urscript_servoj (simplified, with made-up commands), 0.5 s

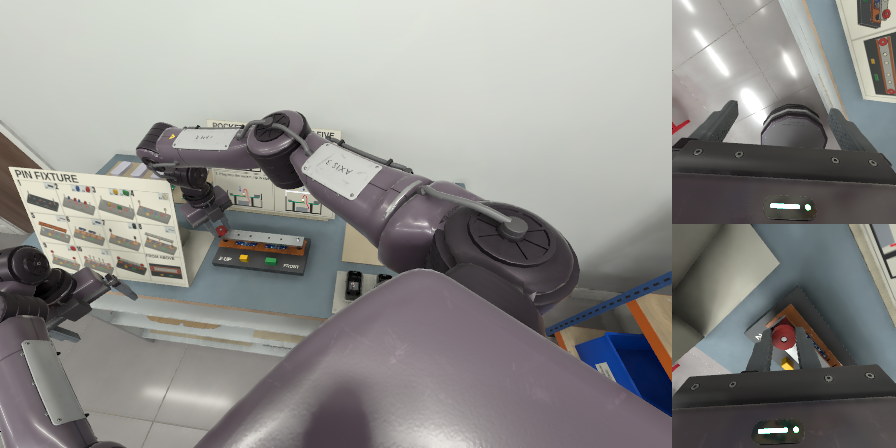R joints 85 10 -108 34 -75 12 118, 642 -180 94, 0 0 -100, -3 -100 0, 27. L joints 39 -8 1 64 -28 -104 32, 621 129 107, 0 0 -100, 0 -100 0, 110. Torso joints 776. Base. Head -49 52. Camera 106 -58 680, 40 -47 -79, -76 -65 0
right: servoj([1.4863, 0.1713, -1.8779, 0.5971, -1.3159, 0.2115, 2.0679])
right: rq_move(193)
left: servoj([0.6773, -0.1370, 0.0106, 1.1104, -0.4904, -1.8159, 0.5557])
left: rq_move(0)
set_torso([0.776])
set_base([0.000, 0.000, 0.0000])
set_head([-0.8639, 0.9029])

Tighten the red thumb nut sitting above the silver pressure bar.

right: servoj([1.4876, 0.1632, -1.8898, 0.5852, -1.3128, 0.2249, 2.0308])
right: rq_move(167)
set_base([0.000, 0.000, -0.0001])
